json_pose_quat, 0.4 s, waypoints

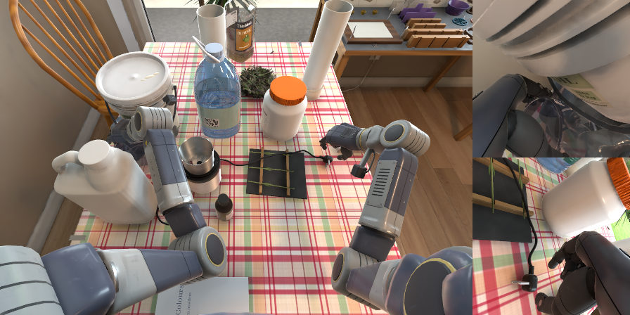R 502 -302 65, 18 -17 -97, 70 72 0, 24, tips 15 20 124, 15 74 125, 6 43 74, -10 40 66, -21 40 59. L 521 311 83, 7 14 -99, -42 -89 -16, 93, tips 16 9 123, 20 -99 126, 5 -99 125, -12 -101 122, -28 -106 101. Base. Head 0 57. Camera 103 0 657, 54 0 -84, 0 -100 0
{"right": {"position": [0.502, -0.302, 0.065], "rotation": [0.115, 0.374, 0.919, -0.045], "gripper": 0.024, "thumb": [0.015, 0.020, 0.124], "index": [0.015, 0.074, 0.125], "middle": [0.006, 0.043, 0.074], "ring": [-0.010, 0.040, 0.066], "little": [-0.021, 0.040, 0.059]}, "left": {"position": [0.521, 0.311, 0.083], "rotation": [0.078, -0.973, 0.217, -0.018], "gripper": 0.093, "thumb": [0.016, 0.009, 0.123], "index": [0.020, -0.099, 0.126], "middle": [0.005, -0.099, 0.125], "ring": [-0.012, -0.101, 0.122], "little": [-0.028, -0.106, 0.101]}, "base": [0.000, 0.000, 0.000], "head": [0.001, 1.001]}

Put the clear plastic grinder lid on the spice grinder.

{"right": {"rotation": [0.117, 0.372, 0.920, -0.045], "index": [0.015, 0.075, 0.125]}, "left": {"position": [0.520, 0.311, 0.089], "rotation": [0.079, -0.973, 0.218, -0.018], "gripper": 0.071, "thumb": [0.013, -0.012, 0.128], "index": [0.020, -0.088, 0.128], "middle": [0.004, -0.085, 0.125], "ring": [-0.012, -0.094, 0.123], "little": [-0.028, -0.105, 0.102]}, "head": [-0.002, 1.000]}
